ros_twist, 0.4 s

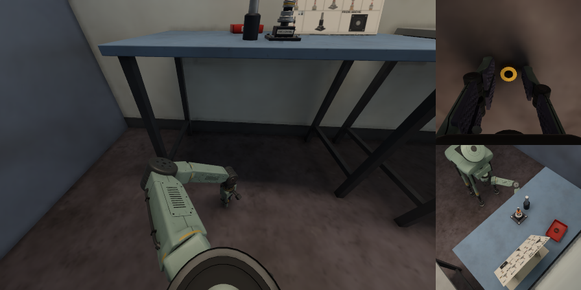R 688 -11 23, 0 0 -100, 78 -63 0, 36. Base. Camera 240 7 863, 75 7 -66, 9 -100 0

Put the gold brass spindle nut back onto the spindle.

twist: {linear: {x: 0.001, y: 0.000, z: -0.002}, angular: {x: 0.00, y: 0.00, z: 0.00}}
gripper: {position: 0.000}
cmd_vel: {linear: {x: 0.000, y: 0.000}, angular: {z: 0.000}}
